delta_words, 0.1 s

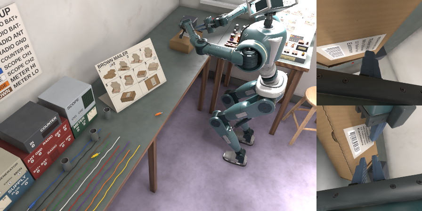R 310 955 1863, -74 50 45, -43 -87 25, 14. L 211 985 1884, 5 65 76, -75 -47 46, 0. Base. Camera 1083, 0 69 72, 100 0 0

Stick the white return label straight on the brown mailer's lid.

R right 9 up 12 away 23 tipnear 6 cw 1 tipright 9 L right 23 down 6 near 15 tipaway 0 B500500500
